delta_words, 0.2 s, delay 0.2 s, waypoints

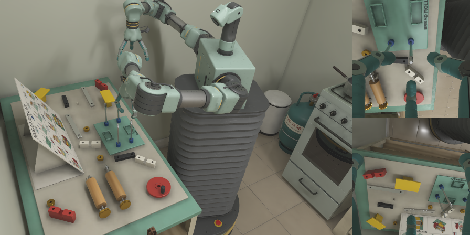R -154 748 1401, 0 100 0, 17 0 -99, 142, tips 0 -82 147, 71 41 147, -71 41 147. L -123 830 1041, 1 100 -1, 56 0 83, 54, tips 0 35 146, 30 -18 147, -30 -17 146. Base. Camera 1847, 6 63 77, 100 -9 0

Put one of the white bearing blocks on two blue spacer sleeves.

R away 1 tipaway 0 L right 51 down 44 near 90 ccw 9 close 1t500499500i500500500m500500500 B500500500
